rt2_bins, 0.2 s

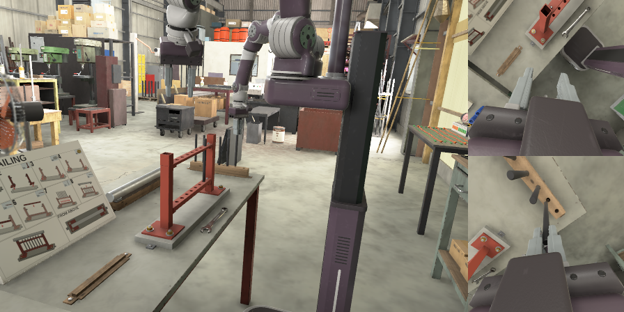R 389 -446 231, 1 -1 -100, -49 -87 1, 11. L 297 399 473, 18 -30 -94, -85 -52 0, 42. Base. Camera -86 1177 527, 28 -93 -24, -95 -30 5

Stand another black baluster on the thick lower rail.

0 121 160 151 127 128 139 255 128 128 128 128 128 128 141 128 128 128
